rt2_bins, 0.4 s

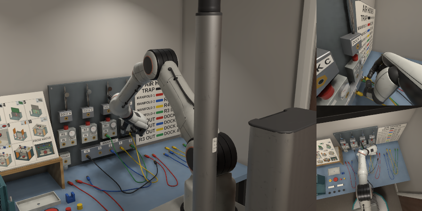R 819 -233 133, 51 -3 -86, -6 -100 0, 0, tips 24 48 156, 26 74 158, 9 64 89, -14 61 79, -31 59 72. Base. Camera -507 652 689, 75 -61 -25, -63 -77 -1

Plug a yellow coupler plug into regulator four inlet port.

0 139 126 124 129 151 133 255 128 128 128 128 128 128 128 128 128 128 128 128 128 128 128 128 128 128
